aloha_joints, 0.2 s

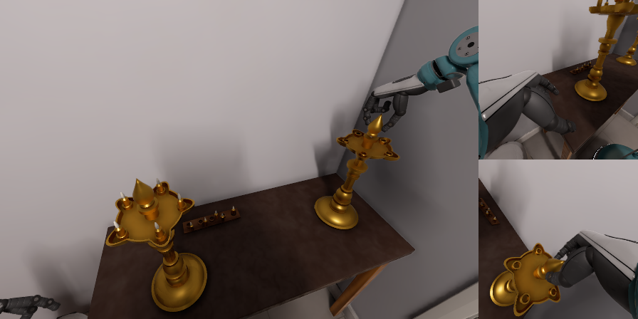R joints 62 65 -13 74 75 -93 -23, 503 -539 389, 0 0 -100, 95 30 0, 18, tips 15 23 124, 16 66 125, 7 45 62. L joints -16 53 13 107 101 -59 -9, 362 315 149, -18 -65 -74, -96 26 0, 48, tips 15 -4 125, 15 -90 126, 6 -44 74. Torso joints 324. Base. Head -18 38. Camera 145 -27 652, 75 -24 -62, -31 -95 0
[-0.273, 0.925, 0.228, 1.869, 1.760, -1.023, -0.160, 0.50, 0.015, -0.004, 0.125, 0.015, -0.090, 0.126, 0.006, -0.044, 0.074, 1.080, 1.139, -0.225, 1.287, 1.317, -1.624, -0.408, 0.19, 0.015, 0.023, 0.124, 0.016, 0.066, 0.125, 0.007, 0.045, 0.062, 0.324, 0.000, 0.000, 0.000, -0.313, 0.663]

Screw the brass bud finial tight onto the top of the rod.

[-0.272, 0.926, 0.227, 1.868, 1.759, -1.023, -0.160, 0.50, 0.015, -0.004, 0.125, 0.015, -0.090, 0.126, 0.006, -0.044, 0.074, 1.014, 1.172, -0.212, 1.394, 1.250, -1.575, -0.178, 0.03, 0.017, 0.038, 0.121, 0.018, 0.053, 0.121, 0.007, 0.045, 0.062, 0.324, 0.000, 0.000, 0.000, -0.312, 0.663]
